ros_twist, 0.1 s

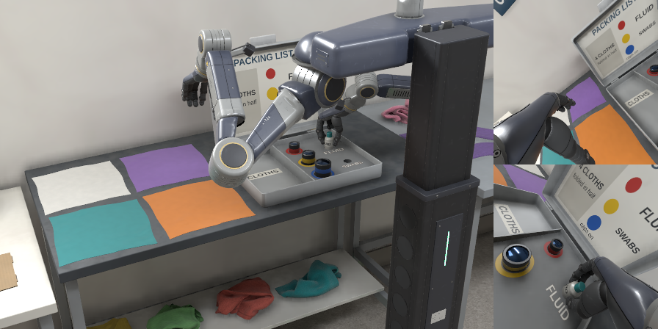R 434 -48 56, 0 0 -100, 91 42 0, 21, tips 15 28 124, 24 65 126, 6 64 125, -10 43 56, -22 42 51. L 329 401 293, 0 0 -100, -100 0 0, 96, tips 15 12 123, 21 -106 124, 4 -106 125, -13 -107 122, -28 -104 102. Base. Camera -1157 969 924, 81 -37 -45, -43 -90 -3

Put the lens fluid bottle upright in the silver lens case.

right_twist: {linear: {x: -0.001, y: 0.000, z: -0.012}, angular: {x: 0.00, y: 0.00, z: 0.00}}
right_gripper: {position: 0.007}
right_thumb: {thumb_x: 0.000, thumb_y: 0.000, thumb_z: 0.000}
right_index: {index_x: 0.000, index_y: 0.000, index_z: 0.000}
right_middle: {middle_x: 0.000, middle_y: 0.000, middle_z: 0.000}
right_ring: {ring_x: 0.000, ring_y: 0.000, ring_z: 0.000}
right_little: {little_x: 0.000, little_y: 0.000, little_z: 0.000}
left_twist: {linear: {x: 0.000, y: 0.000, z: 0.000}, angular: {x: 0.00, y: 0.00, z: 0.00}}
left_gripper: {position: 0.096}
left_thumb: {thumb_x: 0.000, thumb_y: 0.000, thumb_z: 0.000}
left_index: {index_x: 0.000, index_y: 0.000, index_z: 0.000}
left_middle: {middle_x: 0.000, middle_y: 0.000, middle_z: 0.000}
left_ring: {ring_x: 0.000, ring_y: 0.000, ring_z: 0.000}
left_little: {little_x: 0.000, little_y: 0.000, little_z: 0.000}
cmd_vel: {linear: {x: 0.000, y: 0.000}, angular: {z: 0.00}}
